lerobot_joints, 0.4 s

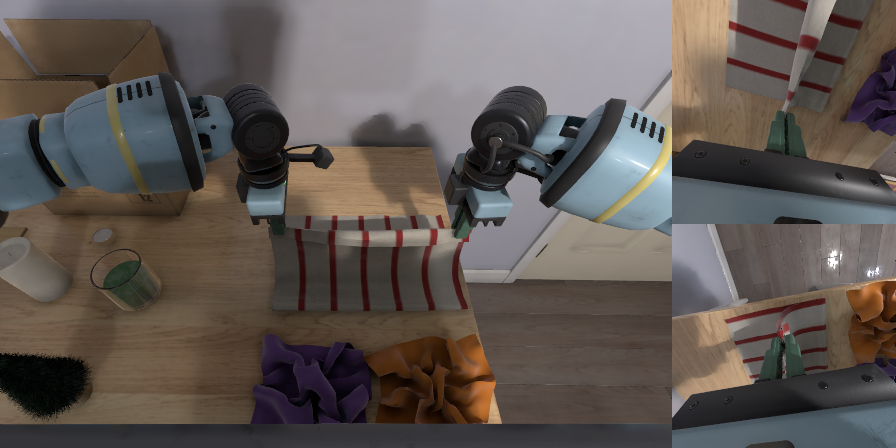R joints 93 40 -74 96 -105 95 -39, 518 -215 897, -1 -1 -100, -100 -4 1, 7. L joints 107 25 -94 89 85 -83 -23, 523 99 897, 0 -1 -100, -100 -4 0, 2. Torso joints 440. Base. Head 0 52. Camera 171 0 1345, 62 0 -78, 0 -100 0
{"right_j1.pos": 92.7, "right_j2.pos": 39.7, "right_j3.pos": -73.7, "right_j4.pos": 96.2, "right_j5.pos": -105.0, "right_j6.pos": 95.3, "right_j7.pos": -38.6, "right_grip.pos": 6, "left_j1.pos": 107.1, "left_j2.pos": 24.7, "left_j3.pos": -93.7, "left_j4.pos": 89.2, "left_j5.pos": 85.0, "left_j6.pos": -83.4, "left_j7.pos": -22.8, "left_grip.pos": 2, "t1.pos": 439.6, "forward.pos": 0.0, "left.pos": 0.0, "turn_left.pos": 0.0, "pan.pos": 0.0, "tilt.pos": 51.5}

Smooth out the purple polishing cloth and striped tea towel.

{"right_j1.pos": 91.4, "right_j2.pos": 35.5, "right_j3.pos": -75.1, "right_j4.pos": 86.0, "right_j5.pos": -107.8, "right_j6.pos": 91.2, "right_j7.pos": -44.1, "right_grip.pos": 5, "left_j1.pos": 104.0, "left_j2.pos": 20.7, "left_j3.pos": -94.1, "left_j4.pos": 78.1, "left_j5.pos": 83.4, "left_j6.pos": -80.7, "left_j7.pos": -29.6, "left_grip.pos": 0, "t1.pos": 439.6, "forward.pos": 0.1, "left.pos": 0.0, "turn_left.pos": 0.0, "pan.pos": 0.0, "tilt.pos": 51.5}
